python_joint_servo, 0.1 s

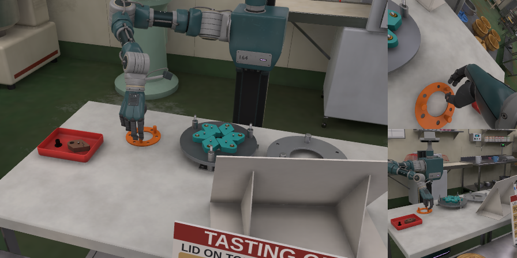R joints 114 67 -123 107 81 -52 30, 533 -278 48, -16 -4 -99, 96 21 -16, 26, tips 15 27 124, 23 67 126, 6 68 125, -10 40 66, -22 39 59. Torso joints 630. Base. Camera 1509 176 718, -82 -23 -52, -28 96 2
arm.servo_j([1.986, 1.172, -2.152, 1.859, 1.422, -0.906, 0.522])
arm.gripper.move(0.026)
arm.move_thumb(0.015, 0.027, 0.124)
arm.move_index(0.023, 0.067, 0.126)
arm.move_middle(0.006, 0.068, 0.125)
arm.move_ring(-0.010, 0.040, 0.066)
arm.move_little(-0.022, 0.039, 0.059)
torso.move(0.630)
base.move(0.000, 0.000, 0.000)

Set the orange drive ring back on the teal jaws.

arm.servo_j([1.957, 1.171, -2.156, 1.854, 1.407, -0.877, 0.525])
arm.move_index(0.023, 0.066, 0.125)
arm.move_middle(0.006, 0.067, 0.125)
arm.move_ring(-0.010, 0.040, 0.065)
arm.move_little(-0.021, 0.039, 0.059)
